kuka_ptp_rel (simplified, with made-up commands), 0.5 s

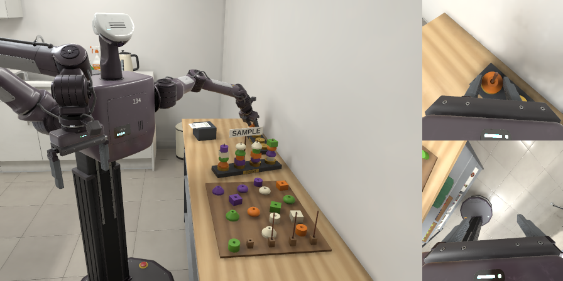R joints 9 137 19 129 -74 53 141, 331 -293 318, 0 0 -100, 0 -100 0, 110. L joints 86 110 -113 48 -39 2 -60, 92 934 61, 6 57 -82, 99 -10 0, 48. Torso joints 729. Base. Camera 993 -640 702, -57 73 -38, 78 62 3

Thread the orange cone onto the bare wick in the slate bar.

R: PTP_REL {A1 -0.13, A2 0.15, A3 0.33, A4 0.02, A5 0.07, A6 0.14, A7 0.28}
L: PTP_REL {A1 1.17, A2 -1.17, A3 -3.32, A4 -1.48, A5 1.44, A6 1.31, A7 1.16}
L: GRIP(38.2)
